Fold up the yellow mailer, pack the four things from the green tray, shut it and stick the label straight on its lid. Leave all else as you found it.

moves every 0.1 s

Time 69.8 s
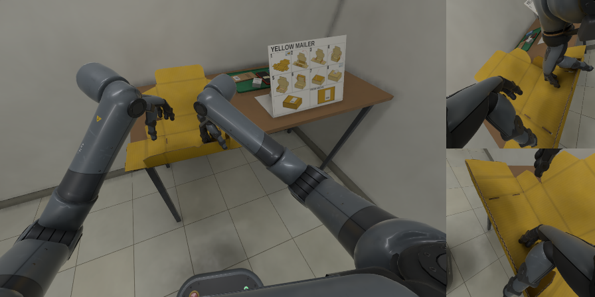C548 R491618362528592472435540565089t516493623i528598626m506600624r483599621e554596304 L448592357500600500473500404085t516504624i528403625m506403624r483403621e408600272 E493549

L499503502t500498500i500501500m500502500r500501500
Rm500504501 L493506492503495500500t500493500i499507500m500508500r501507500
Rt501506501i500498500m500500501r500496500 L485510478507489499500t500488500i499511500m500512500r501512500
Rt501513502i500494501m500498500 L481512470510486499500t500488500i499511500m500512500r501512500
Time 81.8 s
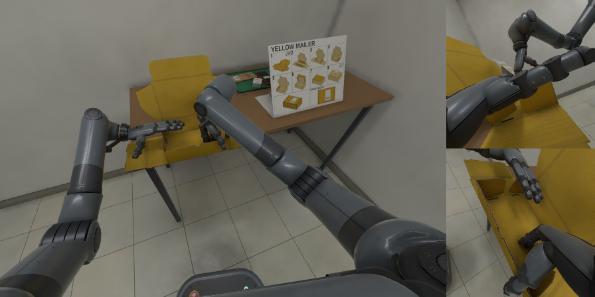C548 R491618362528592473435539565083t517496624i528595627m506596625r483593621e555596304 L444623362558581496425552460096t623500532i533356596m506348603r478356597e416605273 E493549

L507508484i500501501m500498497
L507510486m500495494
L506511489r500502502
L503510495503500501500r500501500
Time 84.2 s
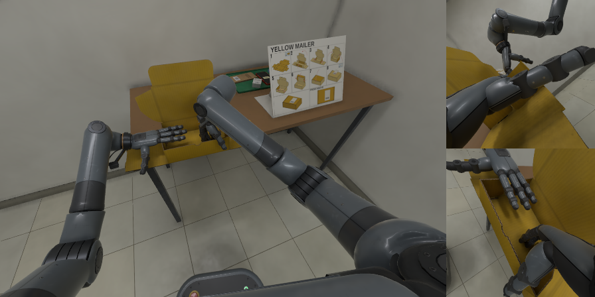C548 R490618363528592473435539566088t516494624i528599624m506599624r483599621e554596305 L444629362550583523419555477096t623500532i534355594m506345599r478354595e418611265 E493549

Rm500503501 L499515504504500502500i501496494r501510511
L499516504503500501500i501496494r501506506
Ri500505500m500504501 L499516503502500501500i501496494r500502501
Li500497494r500497496
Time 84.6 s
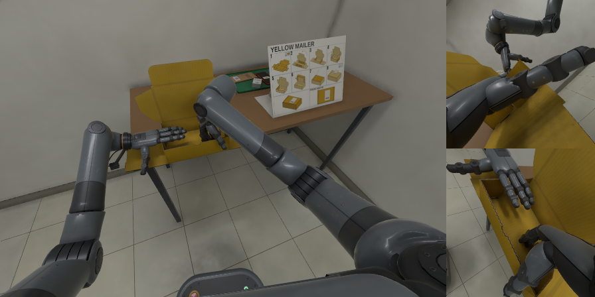C548 R491618363528592473435539566088t516494624i528598625m506599625r483599621e554596305 L444629363549583527419555480096t623500532i534350586m506345599r479361602e418612265 E493549

Li500499499r499493491
Li499505507r499490487
Ri501507497 L501515501i499509513r499492490
Ri501508497 Li499510513r500498499
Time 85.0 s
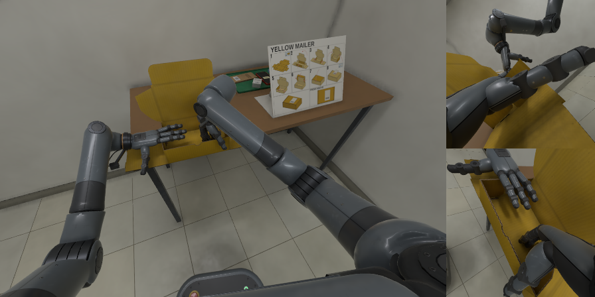C548 R491618362528592473435538566088t516494624i528599626m506599625r483599621e554596305 L444629363549583526419555480096t623500532i534354592m506345599r477350588e418611265 E493549

R502512500i501507497 Li499510512r500504506
R502511500t500497499i501509497m500508500r500504500 L500516501i499510511
R503505497t501496499i501508498m500509500r500505500 Li499507508r501510512
R505498492495500498500m500510500 Li499504505r501509510
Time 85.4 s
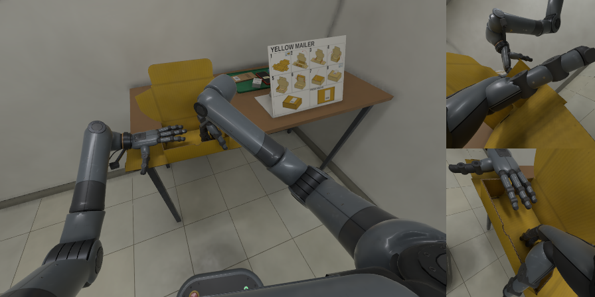C548 R491617361529592472436540565096t517492623i529607623m506604625r482603621e554596304 L444629363549583526419555480096t623500532i533362602m506345599r478356598e418611264 E493549

R505486489498500501500i500500501m500508500 Li500499500r501508509
R505474489502501504500t500499500i500496502e512499500 Li501494494
R507464491507501506500m500497500e524494502 Li501491489r500499500
R511462493510502509500i500497501m500494500e533491502 L500516500i501496494r499495494
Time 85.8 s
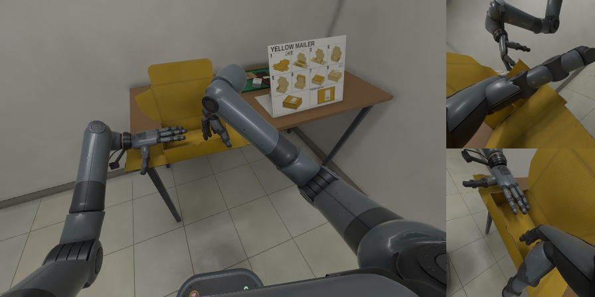C548 R494605356521595479434530568096t517490623i529604624m506608625r482604621e560596304 L444629363549583527419555480096t623500532i534354593m506345599r478359601e418611264 E493549

R516470496511503510500e534498494 Li501496494r499492490
R522482501511505509500e530506486 Li501496494r499496494
R527493507512508509500 Li501496494r499495494
R530500510512509508500 Li501496494r499496494
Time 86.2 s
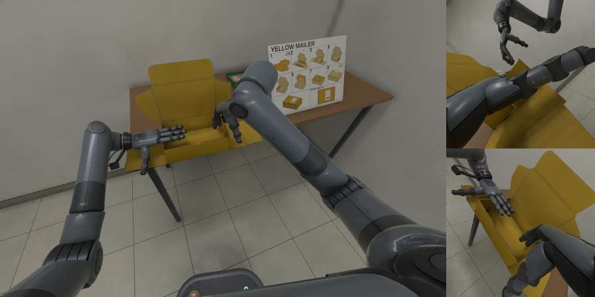C548 R504597357506600496438507578096t517490623i529603624m506604625r482604621e574598299 L444629363549583527419555480096t623500532i534350587m506345599r478353594e418612264 E493549

R532504512512509508500 Li500500499r499496494
R532506513512510508500 L500515500i500503504r500496494
R532507513512510508500 Li499505508r500496494
R533507513513510507500 Li499505507r500496494
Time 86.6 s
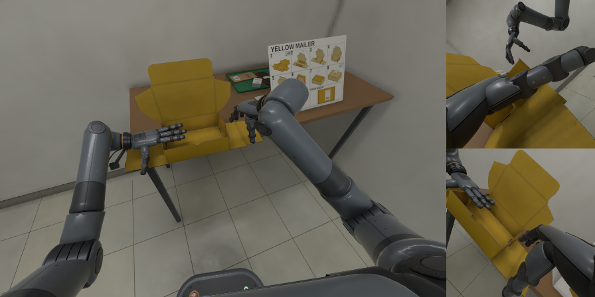C548 R518599362494599514450485585096t517490623i529603624m506604625r482604621e585604285 L444629363549583527419555480096t623500532i534353591m506345599r477348587e418611264 E493549

R532507512513510507500 Lr500499498
R531507512512510507500 Li500503504r500503504
R529507512511509507500 Li499505506r501506509
R525507511510508506500 Li499506507r501506509
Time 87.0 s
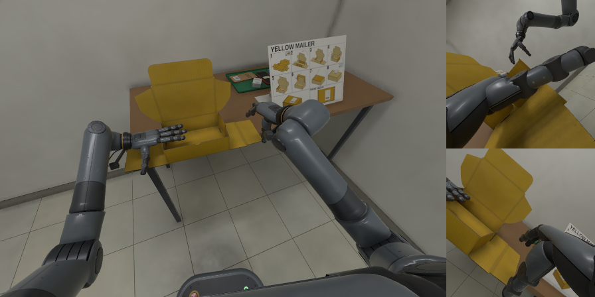C548 R531601367487594533464465587096t517490623i529603624m506604625r482604621e590610270 L444629363549583527419555480096t623500532i533357596m506345599r478352593e418611264 E493549

R515505507506505504500 L500516500i499504505
Li500503503r500500499
Li500501500r500497496
Li500498496r500496494
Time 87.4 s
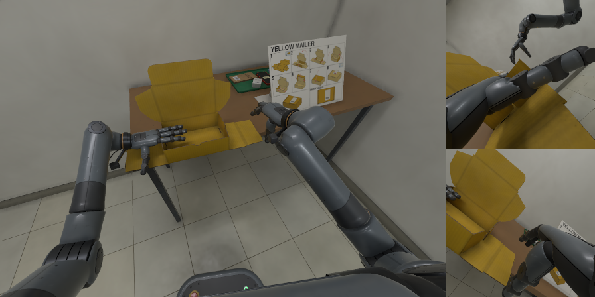C548 R533601368486592537468461586096t517490623i529603624m506604625r482604621e591611265 L444629363549583527419555480096t623500532i533359598m506345599r478352593e418611264 E493549

R499502503 Li501496495r500496494
Li501495495r500496494
Li500499500r500497494
L500515501501499501500i500502504r500498496
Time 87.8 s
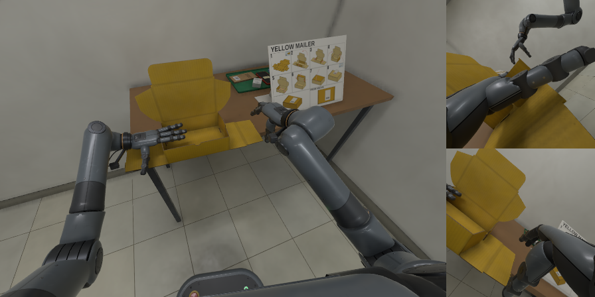C548 R533601368486592537468461586096t517490623i529603624m506604625r482604621e591611265 L444629363549583527419555480096t623500532i534353591m506345599r477348586e418611264 E493549

L499514502504500502500i499508510r500501502
L499514503505500502500i499509511r500502504
L499515503505500502500i500504505r500503504
L499515501505500502500i501496494r501505507
